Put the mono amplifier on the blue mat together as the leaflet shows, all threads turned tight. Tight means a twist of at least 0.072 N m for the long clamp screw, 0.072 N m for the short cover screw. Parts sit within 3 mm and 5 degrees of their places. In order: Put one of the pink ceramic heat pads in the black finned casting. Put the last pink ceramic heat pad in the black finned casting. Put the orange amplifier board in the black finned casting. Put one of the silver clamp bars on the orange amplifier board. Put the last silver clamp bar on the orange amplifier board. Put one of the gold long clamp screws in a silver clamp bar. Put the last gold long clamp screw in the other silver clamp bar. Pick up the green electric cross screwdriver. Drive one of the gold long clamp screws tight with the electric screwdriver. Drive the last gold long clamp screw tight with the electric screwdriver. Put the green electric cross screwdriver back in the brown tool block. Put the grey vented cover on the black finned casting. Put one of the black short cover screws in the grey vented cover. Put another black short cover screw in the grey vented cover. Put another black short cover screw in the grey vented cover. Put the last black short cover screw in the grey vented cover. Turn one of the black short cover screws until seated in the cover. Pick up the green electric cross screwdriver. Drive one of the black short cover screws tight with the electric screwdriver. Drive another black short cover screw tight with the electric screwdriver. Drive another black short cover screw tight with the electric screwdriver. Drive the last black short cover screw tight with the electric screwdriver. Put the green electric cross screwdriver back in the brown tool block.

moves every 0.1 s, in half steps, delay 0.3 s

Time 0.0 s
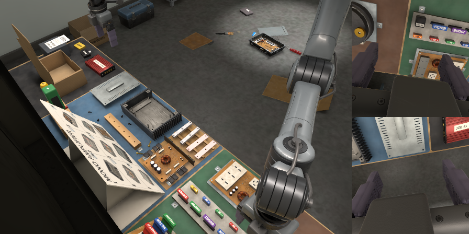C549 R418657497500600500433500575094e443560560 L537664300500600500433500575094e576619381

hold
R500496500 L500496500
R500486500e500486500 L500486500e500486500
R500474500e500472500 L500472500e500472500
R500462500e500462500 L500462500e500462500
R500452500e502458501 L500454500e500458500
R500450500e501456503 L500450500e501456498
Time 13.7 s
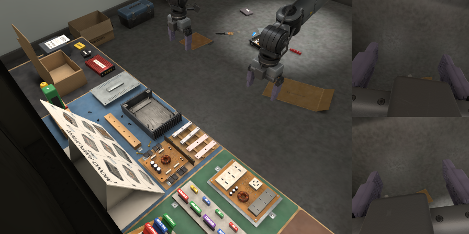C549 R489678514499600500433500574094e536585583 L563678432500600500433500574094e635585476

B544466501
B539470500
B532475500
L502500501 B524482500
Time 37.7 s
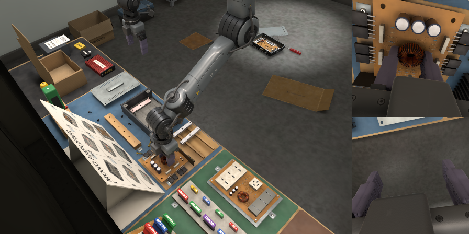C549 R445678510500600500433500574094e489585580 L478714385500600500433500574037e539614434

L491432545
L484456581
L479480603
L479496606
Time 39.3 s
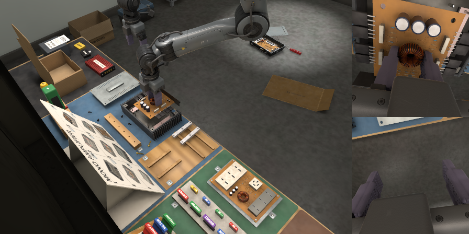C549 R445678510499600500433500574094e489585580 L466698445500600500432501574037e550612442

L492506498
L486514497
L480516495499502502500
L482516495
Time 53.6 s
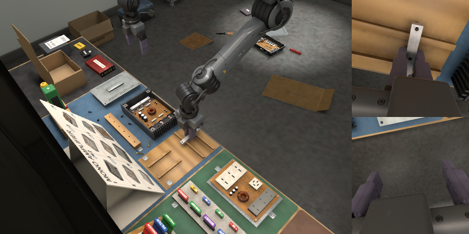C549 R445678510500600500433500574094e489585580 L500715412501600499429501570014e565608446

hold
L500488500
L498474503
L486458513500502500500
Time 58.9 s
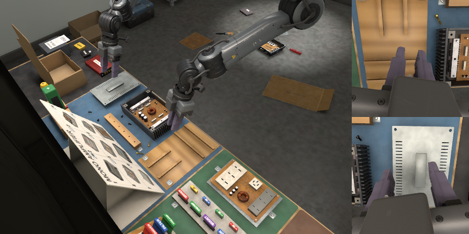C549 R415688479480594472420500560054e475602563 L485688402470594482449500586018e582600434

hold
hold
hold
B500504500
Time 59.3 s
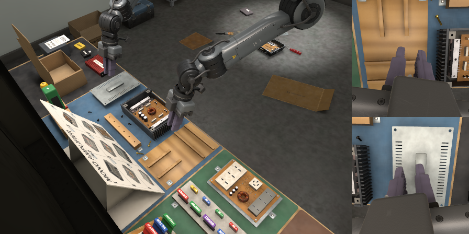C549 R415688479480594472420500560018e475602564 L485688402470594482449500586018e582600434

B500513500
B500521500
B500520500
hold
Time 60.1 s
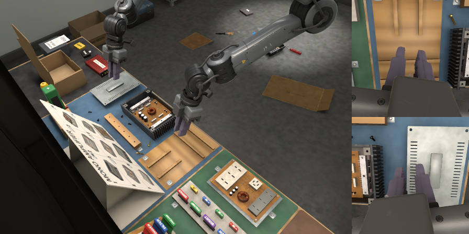C549 R421688473480594472420500560018e480602558 L491688396471594482449500586018e587600428

hold
L488508500501494498503
L474516501504488498500
L450530504507478495500
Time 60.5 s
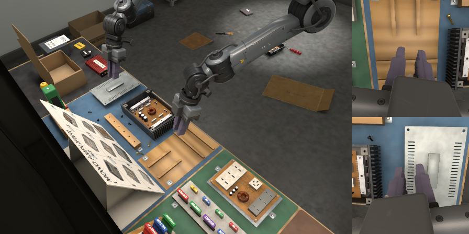C549 R420688474480594472420500560018e480602558 L490688397470594482449500586018e586600429

L431544505509466492500
L414554506510460490500
L411556507511458488500
L414552506511458488500
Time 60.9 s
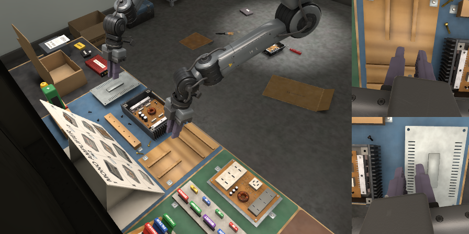C549 R421688474480594472420500560018e480602558 L482693397476595482438499579021e579605430

L424546505509462492500
L446534506506474494500
L469520503503484495500
L487510502
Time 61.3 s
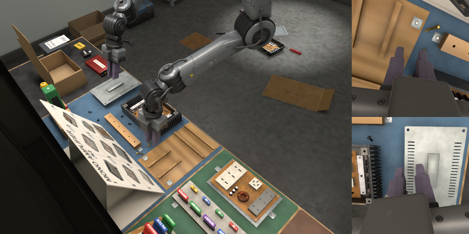C549 R420688474479594472420500560018e480602558 L463705398489598485417499555021e550613432

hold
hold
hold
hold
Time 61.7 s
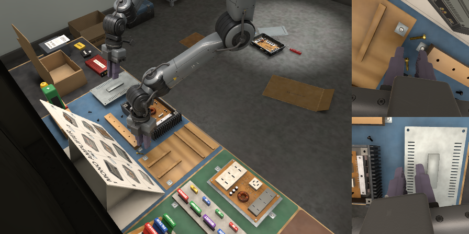C549 R420688474480594472420500560018e480602558 L456709399493599486411500546021e536613431

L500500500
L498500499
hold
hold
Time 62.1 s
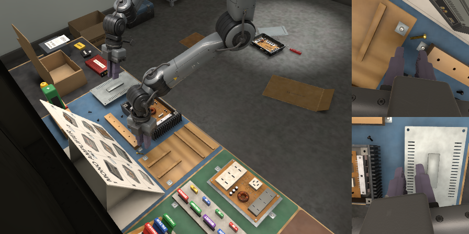C549 R420688474480594472420500560018e480602558 L457709399493599486411500546021e536613431

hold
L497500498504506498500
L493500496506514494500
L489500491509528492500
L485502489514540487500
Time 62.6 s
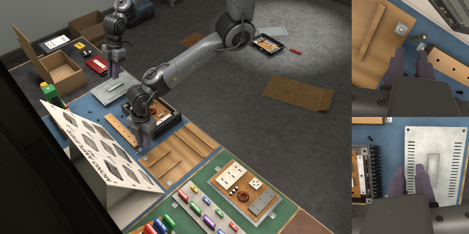C549 R420688474480594472420500560018e480602558 L456709399493599486411500546021e536613431

L482502487516548484500
L479500488516550484500
L481500489515548486500
L485500489513544485500
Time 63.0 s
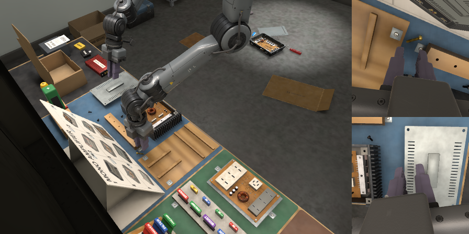C549 R420688474480594472420500560018e480602558 L454710398498600494423502563021e531613427

L491500492511532488500
L493498496507520492500
L498500499504510497500
hold
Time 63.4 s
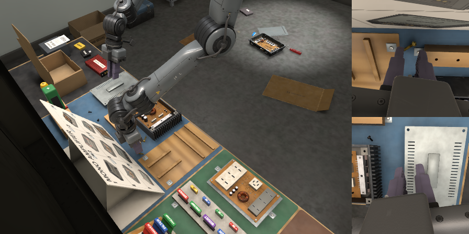C549 R420688474480594472420500560018e480602558 L450710395510599504451501587021e518610419

hold
hold
L497510501500502500500
L497518501
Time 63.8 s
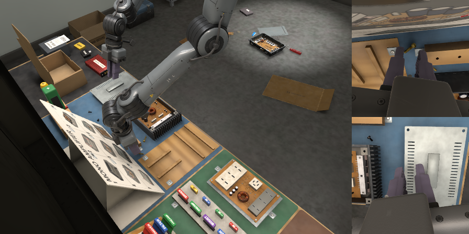C549 R420688474480594472420500560018e480602558 L449710394514599507460499592021e515608417

L498524499498502499500
L500526500
L500526500
L500522500
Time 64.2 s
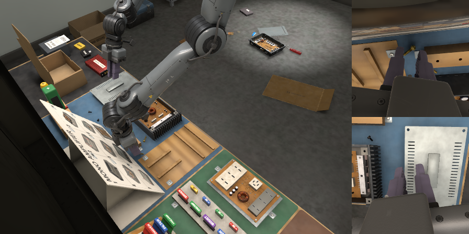C549 R420688474480594472420500560018e480602558 L449712395514599507461499592021e513607416

L500512500
hold
hold
L500500500500500500495
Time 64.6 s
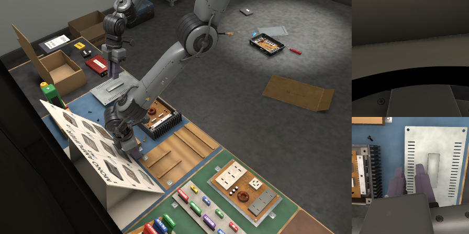C549 R420688474480594472420500560018e480602558 L449717394514599506461500592021e507605414

hold
hold
hold
L500500500500500500495
hold
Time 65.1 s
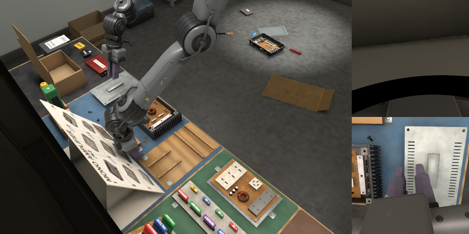C549 R420688474480594472420500560018e480602558 L449718395514599506461500592020e506604414

L500502500500500500497
hold
L500502500500500500497
hold
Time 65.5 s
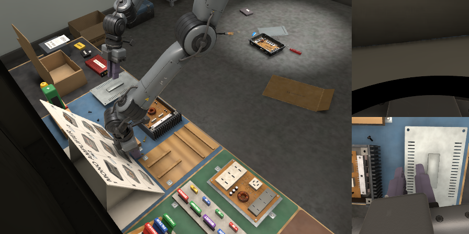C549 R420688474480594472420500560018e480602558 L449718395514599506461500592011e506604414

hold
hold
L500486500
L502468501
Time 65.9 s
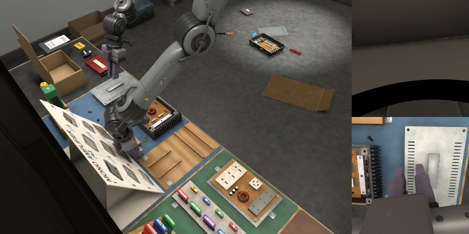C549 R420688474480594472420500560018e480602558 L449718394514599506461500592008e506604414

L510448506500508500500
L522436510500518500500
L540450518500538500500
L556472527500556500500
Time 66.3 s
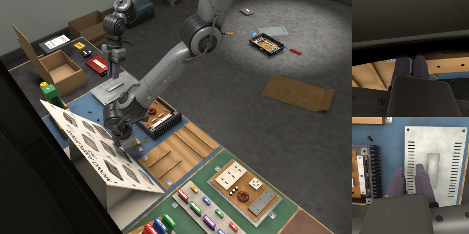C549 R420688474480594472420500560018e480602558 L449713395514599506462500592008e510606415

L564486534500564500500
L565488532501566498500
L565488532501566498500
L560490532500564500500
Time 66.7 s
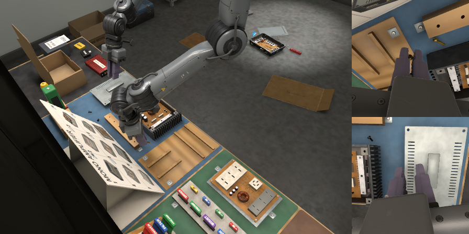C549 R420688474480594472420500560018e480602558 L460703400515599499500501600008e533612419

L553498528503560499500
L543508522503552499500
L529518514500534500500
L522526510500516500500
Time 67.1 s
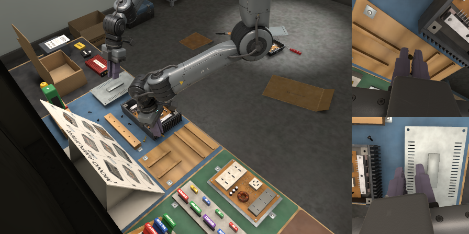C549 R420688474480594472420500560018e480602558 L473701406513599493542501591008e545612416

L510532506
L505538503
L500540500
L500538500500500500500
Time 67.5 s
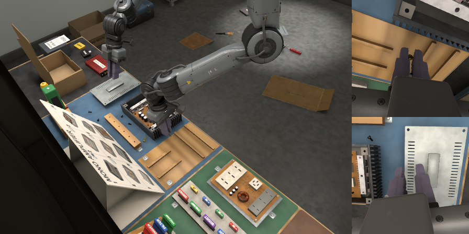C549 R420688474480594472420500560018e480602558 L479705409512599491561500579008e551611411

L500534500
L500528500
L500516500
hold
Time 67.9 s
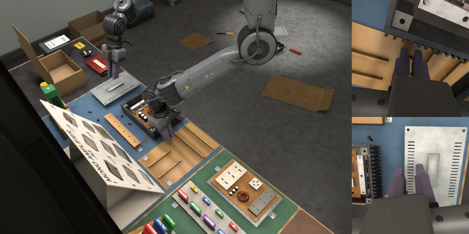C549 R420688474480594472420500560018e480602558 L479714410512599491561500579008e547611409

hold
hold
L500500500
L500500500500500500509
hold
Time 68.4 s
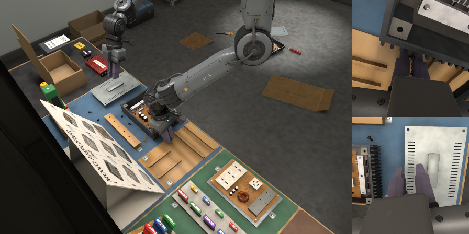C549 R420688474480594472420500560018e480602558 L479717410512599491561500579008e545611409

hold
hold
hold
hold
hold
